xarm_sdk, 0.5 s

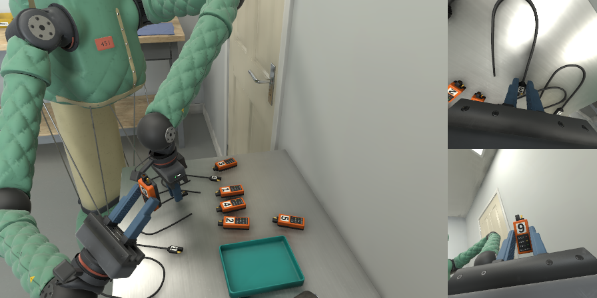R 831 -543 250, 23 71 66, 97 -16 -17, 29. L 692 -322 31, 6 15 -99, -94 35 -1, 17. Camera 1176 -825 629, -46 70 -55, 83 55 0
right.set_servo_cartesian([831.1, -543.2, 250.0, -14.0, -46.8, -89.0])
right.set_gripper_position(222)
left.set_servo_cartesian([692.0, -321.8, 30.9, -179.7, 9.1, -110.6])
left.set_gripper_position(129)

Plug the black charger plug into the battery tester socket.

right.set_servo_cartesian([830.7, -543.5, 250.2, -14.0, -46.8, -89.0])
right.set_gripper_position(3)
left.set_servo_cartesian([703.2, -353.9, 139.1, -180.0, 5.8, -109.9])
left.set_gripper_position(0)
